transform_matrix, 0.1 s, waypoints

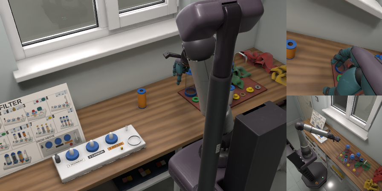R 496 -112 1032, 6 13 -99, 90 -44 -1, 56, tips 15 11 124, 24 82 125, 6 82 125, -10 40 66, -21 39 60. Base. Camera -507 595 1868, 70 -37 -61, -49 -87 -4
matrix: 0.440 0.896 0.056 0.496 0.887 -0.444 0.127 -0.112 0.138 -0.006 -0.990 1.032; gripper: 0.056; thumb: 0.015 0.011 0.124; index: 0.024 0.082 0.125; middle: 0.006 0.082 0.125; ring: -0.010 0.040 0.066; little: -0.021 0.039 0.060
base: 0.000 0.000 0.000

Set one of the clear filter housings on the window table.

matrix: 0.296 0.955 0.027 0.500 0.951 -0.298 0.089 -0.229 0.093 -0.001 -0.996 1.042; index: 0.023 0.082 0.125
